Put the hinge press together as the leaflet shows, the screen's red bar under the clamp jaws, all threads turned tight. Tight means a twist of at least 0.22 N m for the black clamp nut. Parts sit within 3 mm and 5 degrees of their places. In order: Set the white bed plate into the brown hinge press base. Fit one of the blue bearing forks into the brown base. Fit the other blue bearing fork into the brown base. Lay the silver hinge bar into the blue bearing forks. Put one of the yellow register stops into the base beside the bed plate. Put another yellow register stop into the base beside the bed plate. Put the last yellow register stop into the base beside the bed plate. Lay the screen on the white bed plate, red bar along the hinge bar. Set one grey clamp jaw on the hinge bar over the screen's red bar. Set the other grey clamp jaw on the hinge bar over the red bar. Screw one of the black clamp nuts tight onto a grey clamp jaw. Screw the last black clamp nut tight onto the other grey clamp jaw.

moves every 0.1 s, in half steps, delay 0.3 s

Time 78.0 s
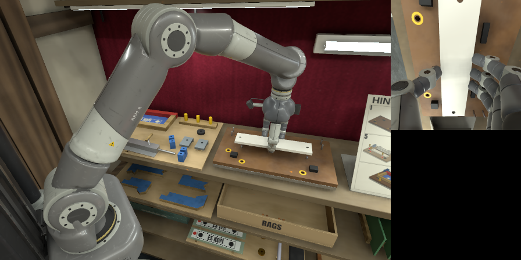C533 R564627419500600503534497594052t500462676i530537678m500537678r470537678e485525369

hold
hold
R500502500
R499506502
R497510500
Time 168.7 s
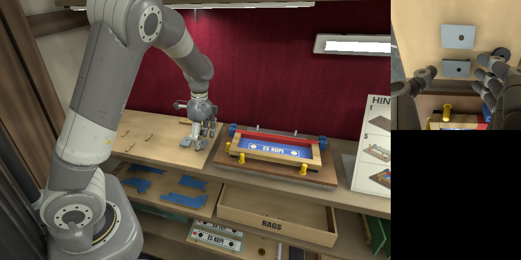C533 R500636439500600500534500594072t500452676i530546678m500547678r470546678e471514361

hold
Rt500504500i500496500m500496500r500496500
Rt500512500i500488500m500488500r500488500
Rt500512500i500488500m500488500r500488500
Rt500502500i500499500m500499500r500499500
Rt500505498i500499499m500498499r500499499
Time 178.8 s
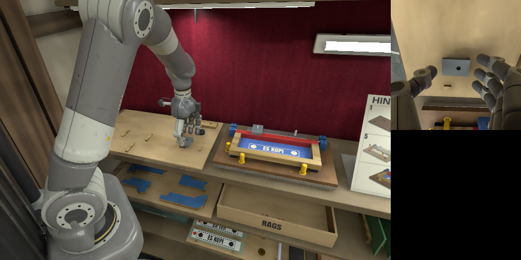C533 R485636445500600500534500594071t500452676i530546678m500546678r470546678e467512364

hold
hold
R499500502t500504500i500496500m500496500r500496500
Rt500512500i500488500m500488500r500488500
Rt500512500i500488500m500488500r500488500
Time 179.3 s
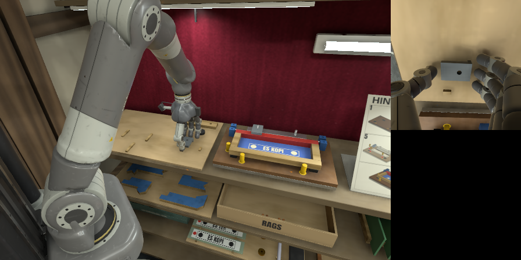C533 R485638445500600500534500594071t500452676i530546678m500546678r470546678e469514365

Rt500503500i500499500m500499500r500499500
Rt500505499i500499499m500498499r500499499
Rt500509498i500498499m500495499r500498499
Rt500511498i500495499m500493499r500495499
Rt500511498i500494500m500491499r500494500
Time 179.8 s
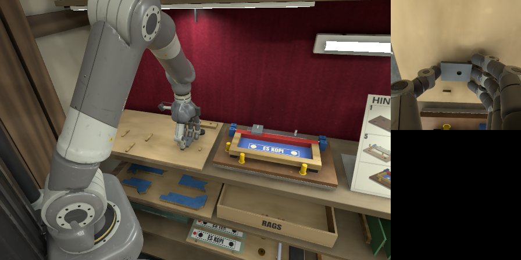C533 R485638445500600500534500594057t500459676i530538678m500540679r470538678e469514365

Rt500510498m500489498
Rt500510498i500496500m500487498r500496500
Rt500510498i500497499m500486498r500497499
R500496500i500497499r500497499
R500478500t500511498
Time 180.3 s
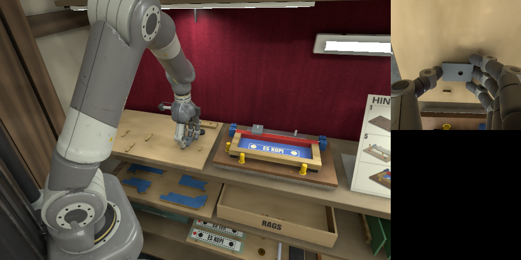C533 R485638445500600500534500594054t500463675i530531677m500540678r470532677e469514365

R503458500
R508444499501500498500
R518438495505500496500
R535442492510500490500t500508498m500487497
R551452489513500485500i500500501m500488498
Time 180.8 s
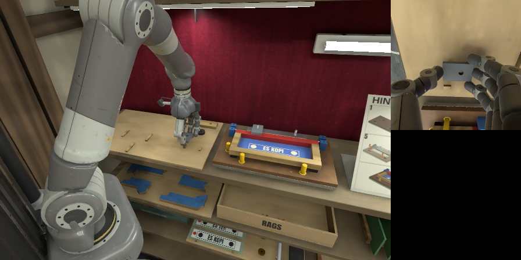C533 R485632445500600500534500594054t500464675i530529677m500541679r470529677e467512363

R572470487518500481500t500507499r500500501
R589484484524500476500m500485498
R596492481526500474500i500501500m500488498r500501500
R597496480526500474500t500506499r500501500
R600498482523500474500t500505499i500502500m500490498r500502500
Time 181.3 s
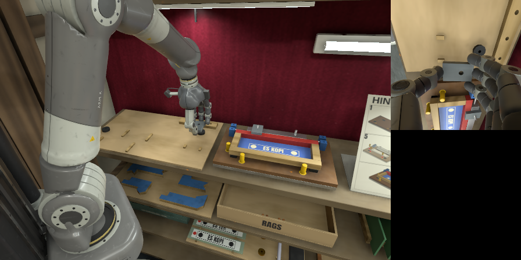C533 R503620442516597516533479592054t500464676i530529677m500541679r470529677e454505353

R603498482518500478500
R605498483513500482500
R606498484506502485500t500506499m500487498
R606496484500502490500t500508498i500499500r500499500
R607496487495502497500t500509498m500486498
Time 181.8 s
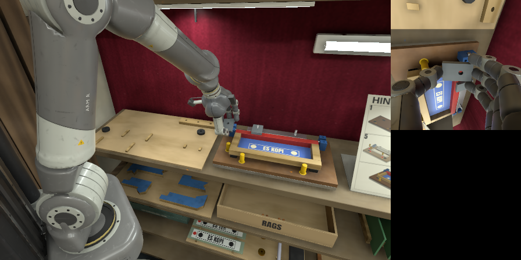C533 R528619438534588532526458587054t500463676i530531677m500541679r470531677e453505349

R610496486491502506500e587538497
R607496487485502514500
R600494487483502517500t500508498m500489498
R587494490482500522500
R576496492482500522500t500507499
